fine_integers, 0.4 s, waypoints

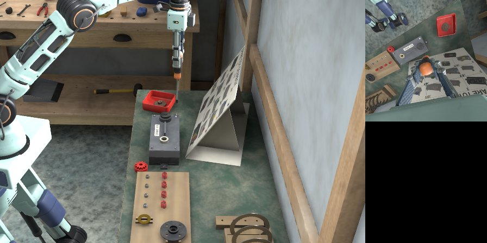R 479 411 300, 0 -1 -100, -1 100 -1, 32. Base. Camera 799 -1054 1051, -16 81 -56, 98 22 3
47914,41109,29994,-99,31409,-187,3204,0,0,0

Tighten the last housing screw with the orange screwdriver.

47672,41170,28068,-90,31407,-187,2258,-8,15,5
